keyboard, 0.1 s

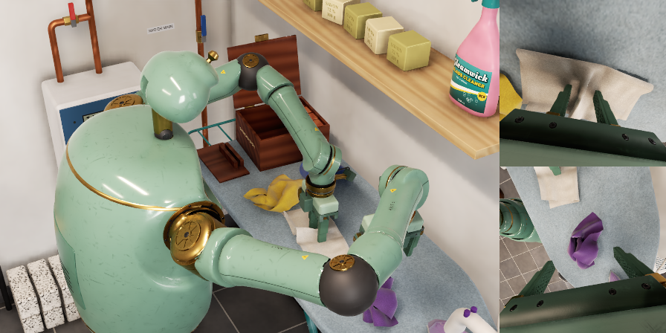R 260 996 1086, -7 98 19, 95 1 32, 110. L 152 1121 1314, 0 100 -1, 32 -1 -95, 41. Base. Camera 2016, -1 58 82, 100 1 0

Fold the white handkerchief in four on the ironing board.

L> a1 r2 w1 z8
